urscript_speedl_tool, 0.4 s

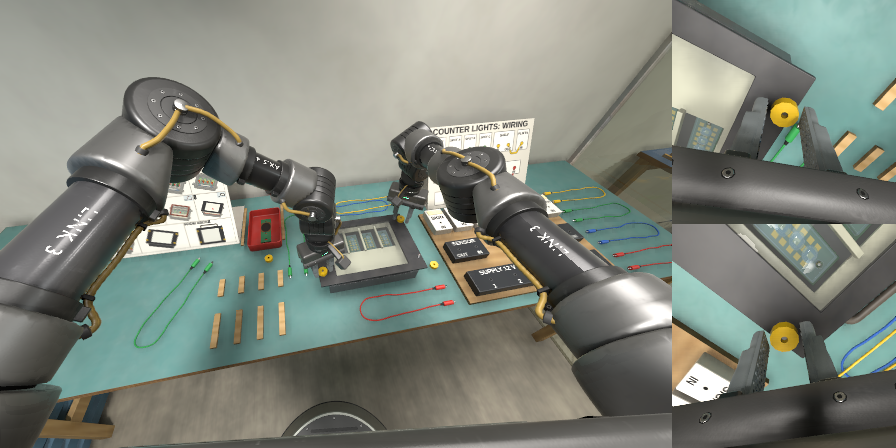R 219 589 568, 0 100 0, -91 0 40, 31. L -37 587 364, 1 100 0, -89 1 -45, 32. Base. Camera 1532, 0 74 67, 100 0 0

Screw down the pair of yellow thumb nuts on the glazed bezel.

speedl(in_tool([0.000, 0.000, 0.000, 0.00, 0.00, -0.29]), a=5) # right
rq_move(166) # right
speedl(in_tool([-0.001, -0.001, 0.002, 0.00, 0.00, -0.26]), a=5) # left
rq_move(182) # left
set_base([0.000, 0.000, 0.000])
